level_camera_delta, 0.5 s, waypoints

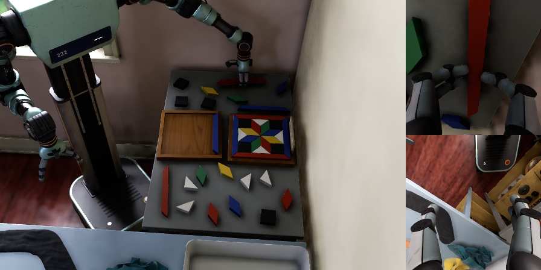R -533 1232 917, 0 100 0, 79 0 61, 126, tips 0 -75 146, 12 74 147, -12 74 147. L 175 1376 1539, 0 100 0, -6 0 100, 19, tips 0 21 129, 12 -15 130, -12 -15 131. Base. Camera 1402, -1 75 66, 100 1 0

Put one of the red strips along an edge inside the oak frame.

R500500500500500500500 L462469433500500500486t500495497i500505498m500505498 B500500500
